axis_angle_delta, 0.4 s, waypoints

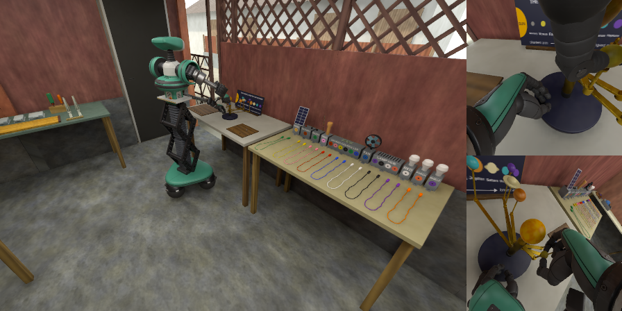R 421 -256 966, -1 0 -100, 22 -98 -1, 5, tips 18 32 106, 19 60 107, 7 44 64, -10 42 57, -22 41 52. L 455 -199 841, 14 -52 -84, -97 -26 0, 6, tips 15 -36 124, 24 -57 125, 6 -57 125, -10 -41 66, -22 -39 60. Base. Camera -1255 -1616 1659, 68 51 -53, 60 -80 -1

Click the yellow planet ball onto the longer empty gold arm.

right position: 0.1 0.0 0.0; rotation: 0.51 0.80 0.32 0.1; gripper: 0.5; thumb: 0.0 -0.1 0.0; index: 0.0 0.1 0.0; middle: 0.0 0.0 0.1; ring: 0.0 0.0 0.0; little: 0.0 0.0 0.0
left position: -0.1 0.3 -1.3; rotation: 0.41 0.88 0.25 1.1; gripper: 1.2; thumb: 0.1 0.0 0.1; index: 0.0 0.0 0.1; middle: 0.0 -1.2 0.5; ring: 0.0 0.0 0.0; little: 0.0 0.0 0.0
base: 0.0 0.0 0.0
